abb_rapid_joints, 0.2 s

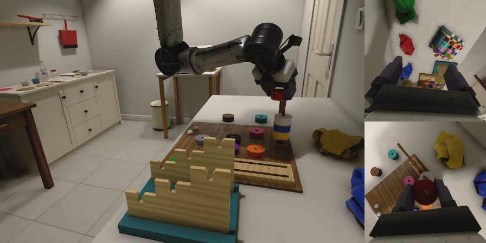R joints -22 11 -65 122 25 -98 99, -34 67 199, -56 32 -77, 51 86 0, 50. L joints 56 15 -41 79 45 -115 39, 607 135 402, 0 0 -100, 0 -100 0, 94. Torso joints 587. Base. Camera 654 6 356, -88 -31 -35, -32 95 -6
T_ROB_R: MoveAbsJ [-22.4,10.7,-64.6,121.6,24.6,-98.4,98.7], vmax, fine, tool0;
T_ROB_R: g_MoveTo 50.5;
T_ROB_L: MoveAbsJ [55.5,14.8,-40.6,79.4,45.4,-115.0,39.1], vmax, fine, tool0;
T_ROB_L: g_MoveTo 94.0;
Set_torso [586.9];
Set_base [0.0,0.0,0.0];

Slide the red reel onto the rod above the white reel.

T_ROB_R: MoveAbsJ [-23.7,10.2,-66.3,120.4,22.5,-97.0,99.1], vmax, fine, tool0;
T_ROB_R: g_MoveTo 48.1;
